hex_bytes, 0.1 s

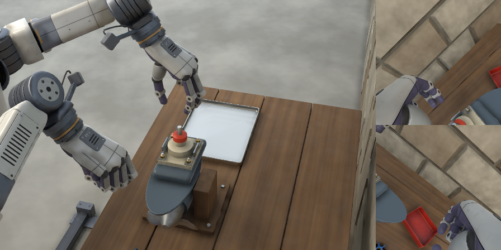R -163 718 729, 0 100 0, 95 0 -30, 9, tips 17 29 106, 18 61 107, 7 44 74, -10 40 66, -21 39 60. L -41 665 916, 0 100 0, -89 0 45, 44, tips 15 -18 124, 24 -76 125, 7 -77 125, -10 -40 66, -22 -39 59. Base. Camera 1012, -2 62 78, 100 3 0

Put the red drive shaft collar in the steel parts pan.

8038027FC7FD8027F4F317FE7EE8187FB83C8237F38008138008008008008008008047FB83C800800800894800800800800800800800800800800800800800800800800800800
